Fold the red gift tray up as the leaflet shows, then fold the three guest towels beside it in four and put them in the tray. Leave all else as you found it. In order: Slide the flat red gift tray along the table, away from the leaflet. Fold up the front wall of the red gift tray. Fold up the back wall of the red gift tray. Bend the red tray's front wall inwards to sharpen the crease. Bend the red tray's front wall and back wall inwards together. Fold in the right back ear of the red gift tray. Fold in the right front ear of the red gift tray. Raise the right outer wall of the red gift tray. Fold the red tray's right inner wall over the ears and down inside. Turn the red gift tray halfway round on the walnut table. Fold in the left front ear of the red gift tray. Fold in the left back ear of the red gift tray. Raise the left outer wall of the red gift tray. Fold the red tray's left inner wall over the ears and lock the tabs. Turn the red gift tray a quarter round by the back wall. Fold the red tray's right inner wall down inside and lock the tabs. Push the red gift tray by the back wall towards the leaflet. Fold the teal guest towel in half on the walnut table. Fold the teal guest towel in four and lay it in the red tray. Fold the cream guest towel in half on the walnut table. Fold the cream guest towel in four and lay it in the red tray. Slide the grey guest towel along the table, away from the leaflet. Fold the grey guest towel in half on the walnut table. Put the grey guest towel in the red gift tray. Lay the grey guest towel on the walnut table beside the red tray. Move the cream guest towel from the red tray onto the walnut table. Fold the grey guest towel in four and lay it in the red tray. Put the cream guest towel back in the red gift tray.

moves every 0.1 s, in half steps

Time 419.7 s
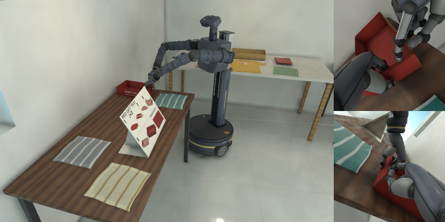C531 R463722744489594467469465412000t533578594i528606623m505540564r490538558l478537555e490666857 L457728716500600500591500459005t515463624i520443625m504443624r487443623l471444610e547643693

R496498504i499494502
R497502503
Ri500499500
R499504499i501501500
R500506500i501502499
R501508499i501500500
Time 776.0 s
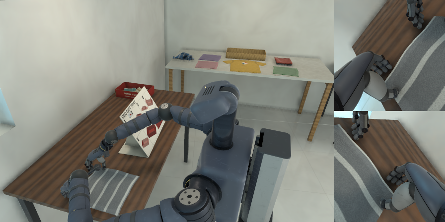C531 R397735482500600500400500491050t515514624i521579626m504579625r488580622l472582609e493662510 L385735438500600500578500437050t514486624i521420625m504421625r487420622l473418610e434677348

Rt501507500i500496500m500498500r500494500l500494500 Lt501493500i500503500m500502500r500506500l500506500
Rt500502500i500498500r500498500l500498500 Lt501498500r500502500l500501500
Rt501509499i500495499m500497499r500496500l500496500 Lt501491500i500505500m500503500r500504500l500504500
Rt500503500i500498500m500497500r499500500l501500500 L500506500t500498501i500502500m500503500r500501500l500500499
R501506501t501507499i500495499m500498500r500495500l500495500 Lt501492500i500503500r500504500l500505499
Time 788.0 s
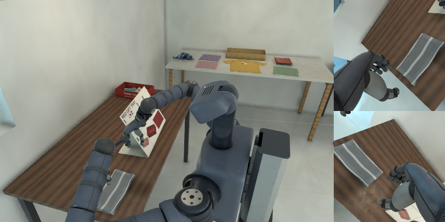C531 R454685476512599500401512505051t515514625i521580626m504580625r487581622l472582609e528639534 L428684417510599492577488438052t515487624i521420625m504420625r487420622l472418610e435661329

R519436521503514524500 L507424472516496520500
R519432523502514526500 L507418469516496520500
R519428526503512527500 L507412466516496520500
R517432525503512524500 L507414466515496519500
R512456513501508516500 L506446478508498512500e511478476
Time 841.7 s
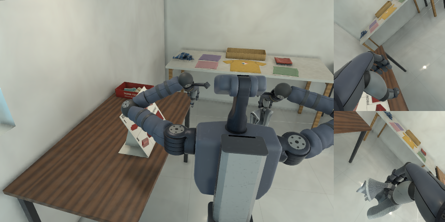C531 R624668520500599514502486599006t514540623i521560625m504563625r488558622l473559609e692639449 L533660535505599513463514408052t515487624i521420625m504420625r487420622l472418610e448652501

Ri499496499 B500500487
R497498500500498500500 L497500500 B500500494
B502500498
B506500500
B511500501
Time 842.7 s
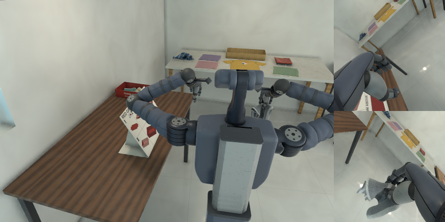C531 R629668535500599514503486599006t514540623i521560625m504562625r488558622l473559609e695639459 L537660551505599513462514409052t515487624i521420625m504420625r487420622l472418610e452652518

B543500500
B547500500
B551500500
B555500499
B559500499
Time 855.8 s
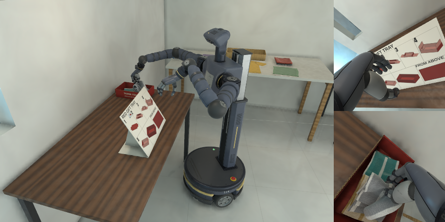C531 R428711720521597492408522533003t515541623i521559625m504559625r488555622l472557609e516651748 L494660562486599500599514502052t515487624i521420625m504420625r487420622l472418610e556652497

R473510512
R471510510
R473510509500500500500
R473510509500502497500
R473510509
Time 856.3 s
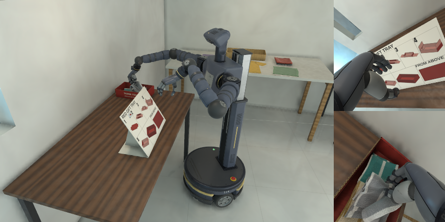C531 R421713722523597492409525533003t515541623i521559625m504559625r488555622l472557609e510652743 L494660562486599500599514502052t515487624i521420625m504420625r487420622l472418610e556652497

R474510510499500499500
R476510509
R477510508
R478508509501500499500
R480510508500500497500
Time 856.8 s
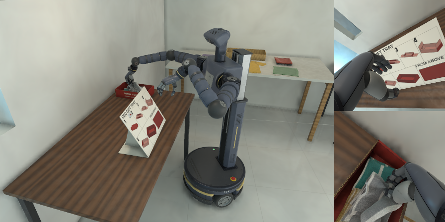C531 R415716725525597492409526533003t515541623i521559625m504559625r488555622l472557609e504654737 L494660562486599500599514502052t515487624i521420625m504420625r487420622l472418610e556652497

R480512508
R480512508
R481510506500500500500
R486510505
R487510504
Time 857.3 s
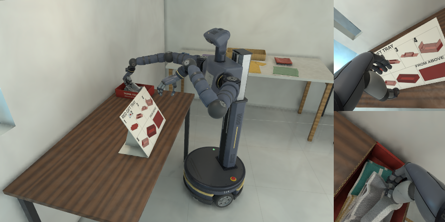C531 R410719726525596491409527533003t515541623i521559625m504559625r488555622l472557609e500656732 L494660562486599500599514502052t515487624i521420625m504420625r487420622l472418610e556652497

R487510504500500500500
R487510504
R490510504
R493510504500500500500
R494508503
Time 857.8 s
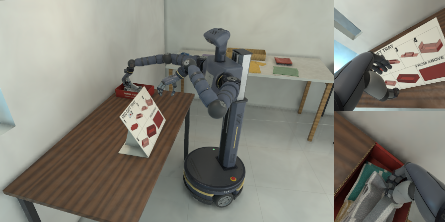C531 R407722727526596491409527532003t515541623i521560625m504559625r488555622l472557609e497658727 L494660562486599500599514502052t515487624i521420625m504420625r487420622l472418610e556652497

R496504501
hold
hold
hold
R496498501501500504500
R490494501504500510500
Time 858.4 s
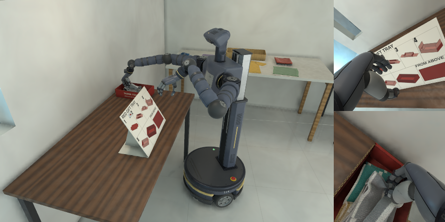C531 R406722727525597491409526532003t515541623i521560625m504560625r488555622l472557609e496658727 L494660562486599500599514502052t515487624i521420625m504420625r487420622l472418610e556652497

R487494501505500512500
R490496501504500510500
R492498500504500510500
R490498501504500510500
R492498500503500509500
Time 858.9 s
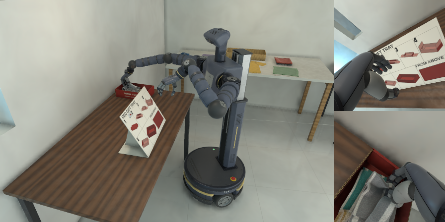C531 R403721728515599495407516533003t515541623i521560625m504560625r488555622l472557609e498658729 L494660562486599500599514502052t515487624i521420625m504420625r487420622l472418610e556652497

R493500501501500507500
hold
R499500501500500503500
hold
hold
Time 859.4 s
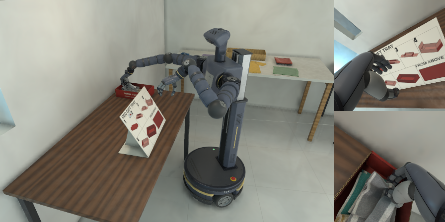C531 R402721728511599496407512533003t515541623i521560625m504560625r488555622l472557609e499658730 L494660562486599500599514502052t515487624i521420625m504420625r487420622l472418610e556652497

R497496500501500501500
R497494500503500503500t500503499i499496499m501500499r500502500l500502500
R497492500503500506500t500494501i500501500m500503500r500506500l500506500
R499490501503500509500t500490501i500503500r500508500l500507500e509488513
R499486501503500509500t500485501i500508500m500507500r500510500l500510500
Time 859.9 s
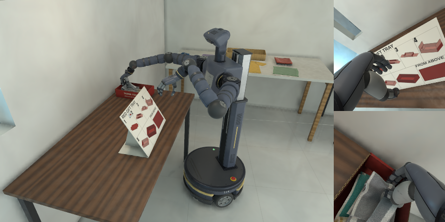C531 R401720728507600498406508534010t515536624i521561625m504562625r488561622l472563609e500657732 L494660562486599500599514502052t515487624i521420625m504420625r487420622l472418610e556652497

R499484501503500509500t500491501i500504500m500503500r500505500l500505500
R496480501503500509500t500490500i500507500m500507500r500507500l500508500
R496478501503500506500t500496500i500504500m500504500r500504500l500504500
R496476501501500504500t500493500i500507500m500507500r500507500l500507500
R496472501501500504500t500497500i500504500m500504500r500504500l500504500
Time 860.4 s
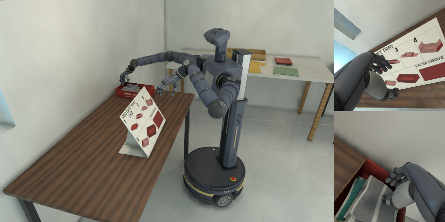C531 R400715729501600500406501534032t515523624i521570625m504570625r488571622l472573610e501655734 L494660562486599500599514502052t515487624i521420625m504420625r487420622l472418610e556652497

R499468501501500504500t500494500i500506500m500506500r500506500l500506500
R504464499501500504500
R511460498503500506500t500495500i500505500m500505500r500505500l500505500
R517456495504500507500t500496500r500504500
R524458494503500506500t500496500i500504500m500504500r500504500l500504500
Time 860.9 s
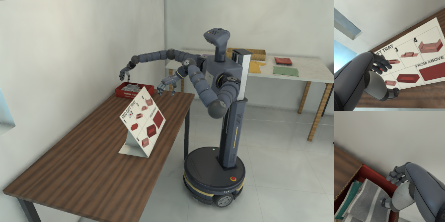C531 R401705728496600502406495534046t515516624i521578625m504578625r488578622l472580610e505651738 L494660562486599500599514502052t515487624i521420625m504420625r487420622l472418610e556652497

R532458490501500504500
R543464487
R553468484e537484531
R554476482500500500500
R552484482
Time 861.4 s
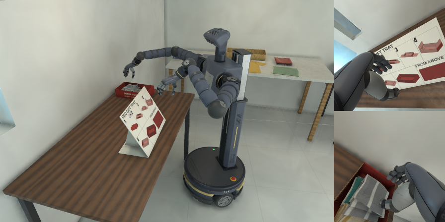C531 R413695725493600503406493534051t515514624i521580625m504580625r488580622l472583610e515648746 L494660562486599500599514502052t515487624i521420625m504420625r487420622l472418610e556652497

R533494488
R511498498
hold
hold
R510506493501500504500t500502500i500497500m500497500r500498500l500497500
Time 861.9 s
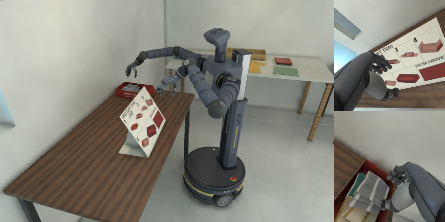C531 R417695723494600503406493534051t515514624i521580625m504580625r488580622l472583610e517648748 L494660562486599500599514502052t515487624i521420625m504420625r487420622l472418610e556652497

R523512487503500509500t500506500i500498500m500499500r500495500l500495500
R527516485503500509500t500504500i500497500m500497500r500497500l500499500
R525518485503500509500i500499500m501500500r500495500l500496500
R523520484503500509500t500505500i500496500m500498500r500496500l500496500
R523522487503500509500t500504500i500495500m500496500r500495500l500497500
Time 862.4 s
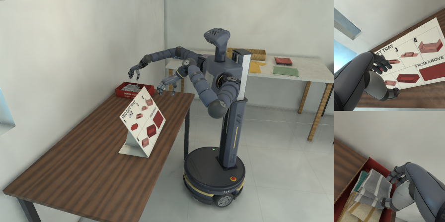C531 R423699720486599505407485534043t515519624i521577625m504578625r488574622l472577610e522651752 L494660562486599500599514502052t515487624i521420625m504420625r487420622l472418610e556652497

R522522488504500510500r500496500l500497500
R520522489504500510500t500503500i500496500m500492500r500495500l500497500
R517522489503500509500t500503500i500496500m500496500r500496500
R517524489504500507500t500503500i500496500m500496500r500495500l500496500
R517526492505500509500t500503500i500496500m500496500r500496500l500496500
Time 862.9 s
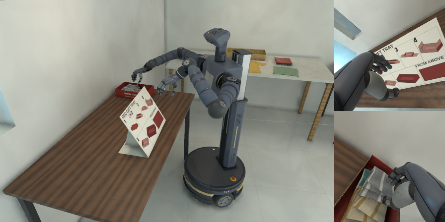C531 R428705717477597509409476533031t515524624i521570625m504570625r488568622l472573610e526653754 L494660562486599500599514502052t515487624i521420625m504420625r487420622l472418610e556652497

R516526494504500510500t500503500i500496500r500495500l500495500
R514528495504500513500t500504500i500496500m500496500l500494500
R513532493504500513500t500504500i500496500m500496500r500496500l500494500
R513536493505500514500t500504500i500496500m500496500
R513536493505500514500t500504500i500496500m500496500r500497500l501496499
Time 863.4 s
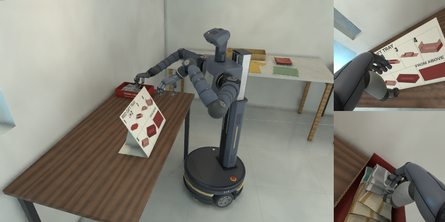C531 R431713715466593513412464532019t515529624i521563625m504564625r488561622l472564610e527656755 L494660562486599500599514502052t515487624i521420625m504420625r487420622l472418610e556652497

R512536495505500514500t500504500i500496500m500496500
R512534495505498514500t500504500i500496500m500496500r500497500l500497500
R509530497505500512500t500504500i500496500m500496500
R504526499504500510500t500502500i500499500m500499500
R499522499503500509500t500506498i500497499m500499499
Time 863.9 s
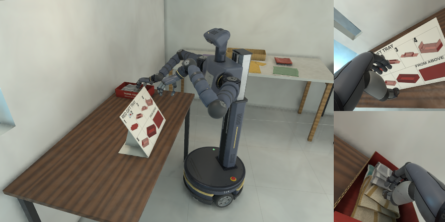C531 R433721715455588516417452530008t516535624i521558625m504558625r488558622l472560609e526659754 L494660562486599500599514502052t515487624i521420625m504420625r487420622l472418610e556652497

R497518500503500506500t500501500i500499500m500500501
R496516501501500504500t500504499i500497499m500499500
R494514503501500504500t500506498i500496499m500498499
R494512500501500504500t499498501i500501501m500499500
R497512500501500504500t499500500i500501500m500499500e490498495
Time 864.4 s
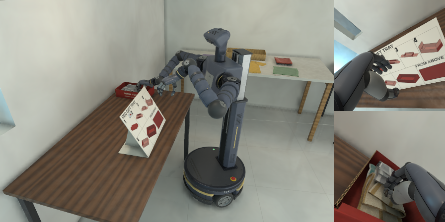C531 R432725715451585518420448529000t515540623i521555625m504557624r488558622l472560609e524660753 L494660562486599500599514502052t515487624i521420625m504420625r487420622l472418610e556652497

R497510500t500503499i500499499m500499500
R499508501t500498501i500501500m500501500
R500510500i500502501
R500510500
R500508500
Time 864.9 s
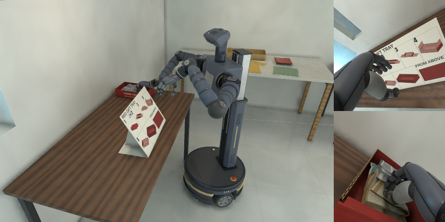C531 R432728715450585518420447529005t515537624i521557625m504558625r488558622l472560609e522661752 L494660562486599500599514502052t515487624i521420625m504420625r487420622l472418610e556652497

R500506500
R504504499499500496500
R506500497497500491500
R509498497496500490500
R509500497496500490500t500499500
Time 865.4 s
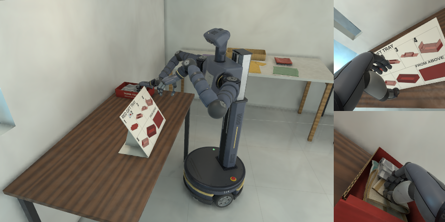C531 R433729715454587516418451530006t515537624i521557625m504558625r488558622l472560609e523660752 L494660562486599500599514502052t515487624i521420625m504420625r487420622l472418610e556652497

R509500497496500487500
R507500496496500487500
R509500497496500490500t500498500
R508500500496500490500
R508500500495500488500
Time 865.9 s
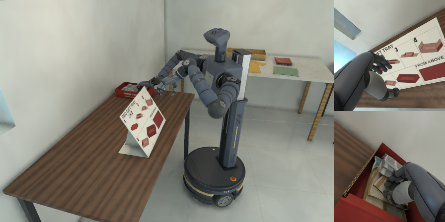C531 R435729714464592513413461531006t515536624i521557625m504558625r488558622l472560609e524659753 L494660562486599500599514502052t515487624i521420625m504420625r487420622l472418610e556652497

R507500499495500488500
R507500499498500489500t500501500
R507498499498500489500t500501500
R504498499
hold
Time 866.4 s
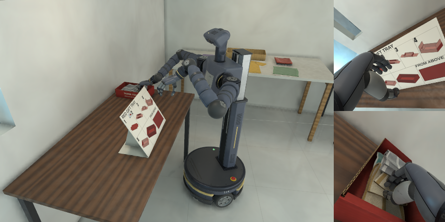C531 R437729713472596510410470532006t515536624i521557625m504558625r488558622l472560609e525658754 L494660562486599500599514502052t515487624i521420625m504420625r487420622l472418610e556652497

hold
R500492500500500503500t500499500i500501500r500501500l500501500
R499484501501500504500t500498500i500502500m500502500r500502500l500502500
R498478504503500506500i500502500
R498476504503500509500t500496500i500504500m500504500r500504500l500504500
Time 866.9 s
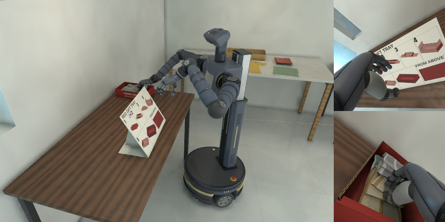C531 R437726714469594511411467532010t515535624i521559625m504560625r488560622l472562609e526658754 L494660562486599500599514502052t515487624i521420625m504420625r487420622l472418610e556652497

R496472507504500513500
R491470511506500516500t500496500i500504500m500504500r500504500l500504500
R488470514508500517500t500496500i500504500m500503500r500504500l500503500
R487470515506500519500t500496500i500504500m500504500r500504500l500504500
R485478516505500517500t500496500i500504500m500504500r500504500l500504500
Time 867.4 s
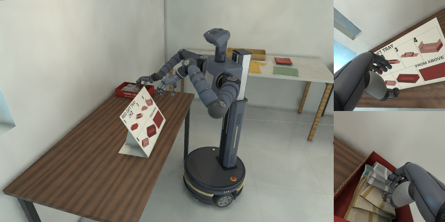C531 R434718717455588516417452530022t515529624i521565625m504565625r488566622l472568609e529658756 L494660562486599500599514502052t515487624i521420625m504420625r487420622l472418610e556652497

R485488516505500517500t500496500i500504500m500504500r500504500l500504500
R485496516505500514500t500496500i500503500
R482500516505500512500t500496500i500504500m500503500r500504500l500503500
R482502516505500512500
R483502514504500513500t501497500i500503500m500504500r500503500l500504500
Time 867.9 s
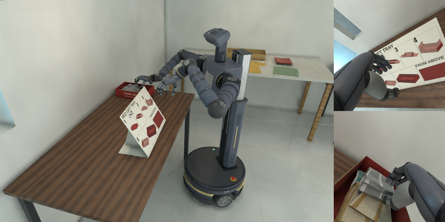C531 R429717722445581520424441527032t514523624i521571625m504570625r488571622l472573609e529659755 L494660562486599500599514502052t515487624i521420625m504420625r487420622l472418610e556652497

R484500512504500513500i500502500r500502500
R485500511505500512500t500498500i500502500r500502500
R490500510504500510500t500498500
R493502507
R493504504500500503500
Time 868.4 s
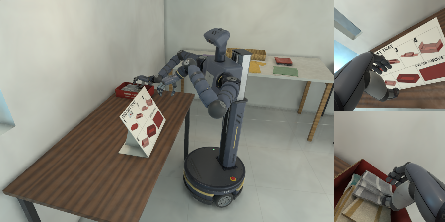C531 R425717725438575522429434526037t515521624i521573625m504573625r488574622l472575609e527660755 L494660562486599500599514502052t515487624i521420625m504420625r487420622l472418610e556652497

R494506503501500501500
R494508503
R494508503
R496510501e490496495
R497512503501500501500
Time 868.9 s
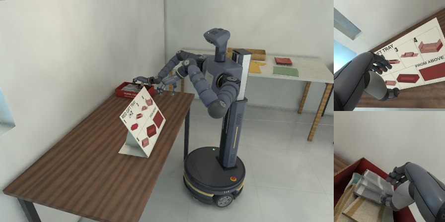C531 R424719725438575523429434525037t515521624i521573625m504573625r488574622l472575609e525660754 L494660562486599500599514502052t515487624i521420625m504420625r487420622l472418610e556652497

R499514501
R500516500
R500508500499500501500
hold
hold
R500500500
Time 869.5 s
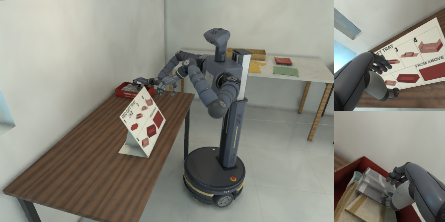C531 R424722725437574522430433525037t515521624i521573625m504573625r488574622l472575609e524661753 L494660562486599500599514502052t515487624i521420625m504420625r487420622l472418610e556652497

hold
R497500500m500501500
R493500501
R491500503i500501500r500501500l500501500
R490500504
R489500502t500499500
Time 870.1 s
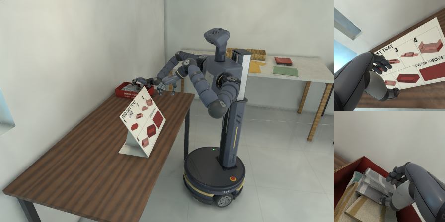C531 R422722726437574522430433525038t515520624i521574625m504574625r488574622l472576609e523661752 L494660562486599500599514502052t515487624i521420625m504420625r487420622l472418610e556652497

R489500502
R490500501i500501500m500501500l500501500
R490500501t500499500
R489500502r500501500
R490498504
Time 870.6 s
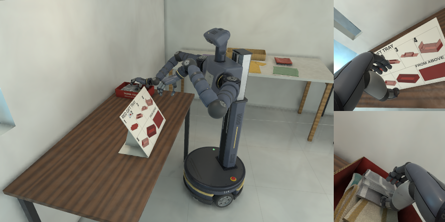C531 R419722726437574522430433525041t515519624i521575625m504575625r488575622l472577610e522661751 L494660562486599500599514502052t515487624i521420625m504420625r487420622l472418610e556652497

R490498504t500499500
R490496504
R491498503
Rt501500501
Rt501501501
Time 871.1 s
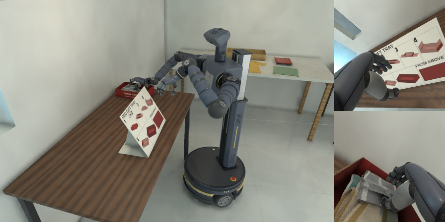C531 R417721727437574522430433525043t515517624i521575625m504575625r488575622l472577610e521661751 L494660562486599500599514502052t515487624i521420625m504420625r487420622l472418610e556652497

hold
hold
R501496499t500502499
R500490497501500501500
R500488497t500502499
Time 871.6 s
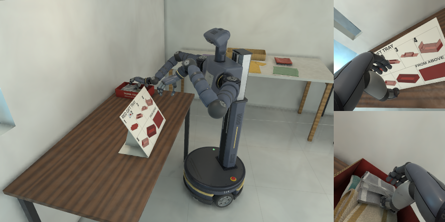C531 R417720727437574523430433525041t515519624i521575625m504575625r488575622l472577610e521661751 L494660562486599500599514502052t515487624i521420625m504420625r487420622l472418610e556652497

R500490500501500501500t500502500r500497500l500497500
R500490500501500504500t500501500i500499500m500499500r500499500l501500500
R497490500i499500500m501500500r500497500l501498500
R496492501501500504500t500504500i500497500m500499500r500496500l500496500
R493492501t500501500i500498500m500498500r500499500l500499500
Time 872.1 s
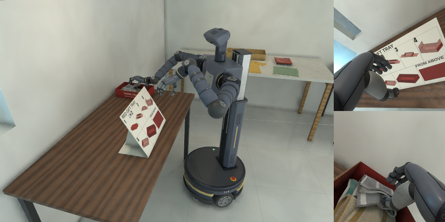C531 R416717727434572524433430524037t515522624i521573625m504574625r488571622l472573610e521661751 L494660562486599500599514502052t515487624i521420625m504420625r487420622l472418610e556652497

R494494500501500504500t500504500m500499500r500497500l500497500
R493494501t500501500i500499500m500498500r500501500l500501500
R493496501501500501500t500503500i500498500m500499500r500497500l500496500
R490496501501500501500t500501500i500498500m500497500r500500499l500500499
R490498501t500503500m500499500r500496500l500496500
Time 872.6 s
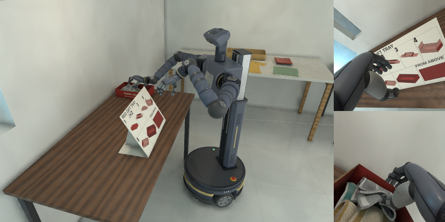C531 R414716727433570524434429523032t515524624i521571625m504571625r488570621l473571609e520661750 L494660562486599500599514502052t515487624i521420625m504420625r487420622l472418610e556652497

R491498503500500503500t499500500i500499500m500498500r500501500l500501500
R494498503t500499500
R499500501t500499500l500502500
R500500500
hold
R500500500500500497500r500498500l500498500
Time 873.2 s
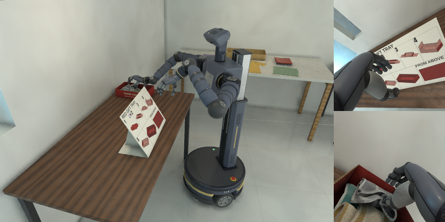C531 R413716727432569524435428523031t515524624i521570625m504570625r488570622l472572609e520661750 L494660562486599500599514502052t515487624i521420625m504420625r487420622l472418610e556652497

R500502500497500491500t500505499i500498500m500499500r500494500l500495500
R501504501495500483500t500503500i500497500m500497500r500497500l500497500
R503504500491500478500i500499500m500499500r500496500l500497500
R504506499491500478500t500506499i500497499m500499500l500497500
R503506497492500477500t500501500i500498500m500498500r500497500
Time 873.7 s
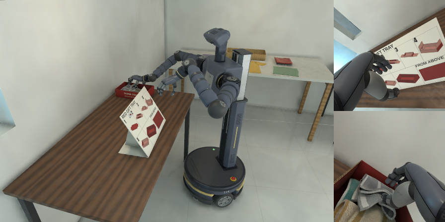C531 R414718727443580520425440527025t515528624i521567625m504568625r488565622l472567609e521659751 L494660562486599500599514502052t515487624i521420625m504420625r487420622l472418610e556652497

R501506499492500477500t500503499i500498500m500499500r500498500l500497500e497486500
R501504499494500481500t500500501m500498501r500497500l500497500
R503504500495500486500t500503500i500496500m500496500r500495500l500494500
R504502499t500502501m500495500r500495500l500494500
Rt500504500i500496500m500494499r500495500l500494500
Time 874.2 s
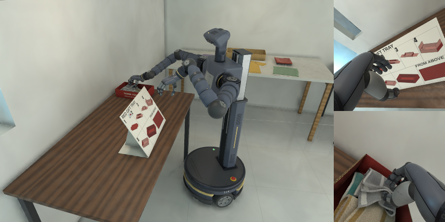C531 R415719727456588516417453530017t515531624i521563625m504563625r488559622l472560609e520657751 L494660562486599500599514502052t515487624i521420625m504420625r487420622l472418610e556652497

R501500499t500504500i500496500m500495500r500495500l500494500
Rt500505500i500496500m500495500r500495500l500494500
Rt500504500i500496500m500496500r500495500l501494500
Rt500504500i500496500m500495500r500495500l501494500
R500496500t500505500i500495500m500495500r500494500
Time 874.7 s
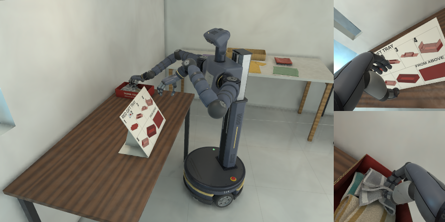C531 R415719727456588516417453530006t515536625i521558625m504556625r488552622l472551610e521657751 L494660562486599500599514502052t515487624i521420625m504420625r487420622l472418610e556652497

R500492500t500506500i500495500m500495500
R500488500t500507500i500494500m500494500
R499484501t500503499i500492499m500493499
R497480503i500491498m500493499
R496480501t500511497i499493498m500496498
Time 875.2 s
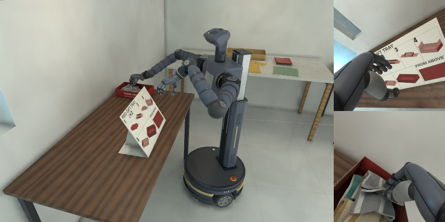C531 R414716727456588516417453530003t515534626i522553627m504551627r488548622l473549610e521656751 L494660562486599500599514502052t515487624i521420625m504420625r487420622l472418610e556652497

R496478501t501518495i499493497m500496497
R493476501t501524493i499491496m501495496
R493476501t502523493i499489496
R493478501
R496486501
